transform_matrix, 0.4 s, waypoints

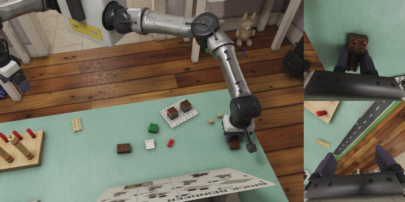R 542 94 195, 0 0 -100, 0 -100 0, 94. L 253 837 18, 0 0 -100, 50 -86 0, 30. Base. Camera 775 846 805, -51 -36 -78, -52 85 -5
right matrix: 1.000 0.000 0.000 0.542 0.000 -1.000 0.000 0.094 0.000 0.000 -1.000 0.195; gripper: 0.094
left matrix: 0.864 0.504 0.004 0.253 0.504 -0.864 0.000 0.837 0.004 0.002 -1.000 0.018; gripper: 0.030
base: 0.000 0.000 0.000

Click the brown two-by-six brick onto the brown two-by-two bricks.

left matrix: 0.926 0.377 0.004 0.253 0.377 -0.926 -0.001 0.807 0.003 0.003 -1.000 0.045; gripper: 0.000
